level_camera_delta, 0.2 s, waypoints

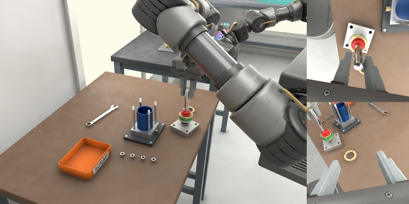R 217 503 1106, -69 50 -52, -60 0 80, 66. L 116 505 874, 0 100 0, -78 0 62, 23. Base. Camera 658, 0 53 85, 100 0 0

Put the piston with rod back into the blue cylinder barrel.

R500500500500500500500 L500500500500500500477 B500500500
